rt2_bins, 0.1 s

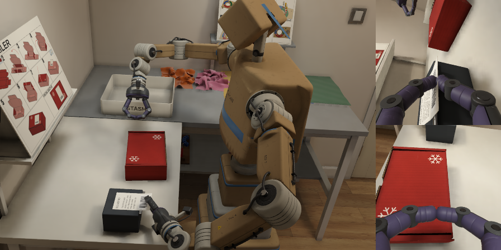R 454 -71 942, 3 77 -64, 100 -1 4, 0, tips 0 -9 129, 0 4 130. L 383 332 877, 41 -89 -18, -37 2 -93, 0, tips 0 4 145, 0 -8 146. Base. Camera 352 1181 1680, -7 -85 -52, -100 5 6

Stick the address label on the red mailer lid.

0 129 128 128 128 128 128 255 128 128 128 128 128 128 126 128 129 128 128 128 255 128 128 128 128 128 128 128 128 128
